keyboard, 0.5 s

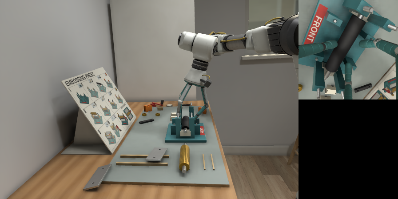R 117 310 957, -30 95 3, -94 -30 16, 50, tips 0 -31 200, 27 15 199, -28 16 199. Base. Camera 379, -1 23 97, 100 6 0

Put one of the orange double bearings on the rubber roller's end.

> d15 r56 w29 k3 e11 l2 x7 thumb 0 4 -1 index -4 -2 -1 middle 4 -2 -1
